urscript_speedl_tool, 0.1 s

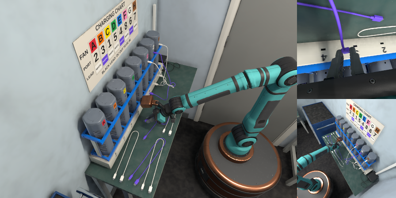R -1 974 678, -72 69 3, -4 -1 -100, 15. Camera 1833, 0 75 66, 100 0 0

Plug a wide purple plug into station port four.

speedl(in_tool([0.035, -0.070, 0.034, 0.32, -0.22, 0.32]), a=5)
rq_move(255)
